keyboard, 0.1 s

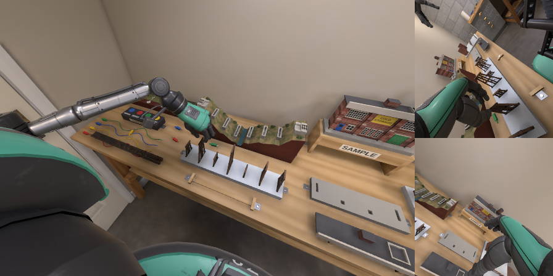R 435 169 145, 0 100 0, 41 0 91, 96, tips 15 -12 123, 21 106 124, 4 106 125, -13 107 122, -28 104 102. L -26 410 388, 12 96 24, -91 1 41, 18, tips 14 -30 125, 24 -63 125, 6 -63 125, -10 -40 66, -22 -39 60. Base. Head 24 46. Camera 1438, -1 73 68, 100 1 0

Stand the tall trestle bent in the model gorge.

L> a1 f9 x1
